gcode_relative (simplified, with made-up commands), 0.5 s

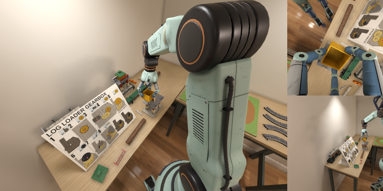R 426 -60 240, -16 11 -98, 91 40 -11, 59, tips 0 -34 146, 35 18 146, -35 18 146. Base. Camera 41 174 719, 59 -31 -74, -46 -89 0

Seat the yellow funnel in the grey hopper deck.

G91 G1 X23.2 Y-58.4 Z-44.1 A-5.7 B-7.5 C0.7 S44.0
